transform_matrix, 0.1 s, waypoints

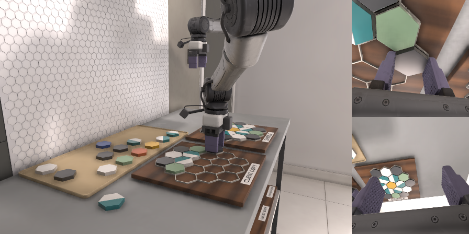R 230 -230 266, 0 0 -100, 0 -100 0, 94. L 5 149 38, 0 0 -100, 1 -100 0, 47. Base. Camera -243 872 309, 46 -86 -23, -88 -47 0
right matrix: 1.000 0.000 0.000 0.230 0.000 -1.000 -0.001 -0.230 0.000 0.001 -1.000 0.266; gripper: 0.094
left matrix: 1.000 0.007 0.003 0.005 0.007 -1.000 0.001 0.149 0.003 -0.001 -1.000 0.038; gripper: 0.047
base: 0.000 0.000 0.000

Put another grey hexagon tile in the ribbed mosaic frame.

right matrix: 1.000 0.000 0.000 0.230 0.000 -1.000 -0.001 -0.230 0.000 0.001 -1.000 0.265
left matrix: 1.000 -0.002 0.003 0.005 -0.002 -1.000 0.001 0.149 0.003 -0.001 -1.000 0.038; gripper: 0.057
base: 0.000 0.000 0.001
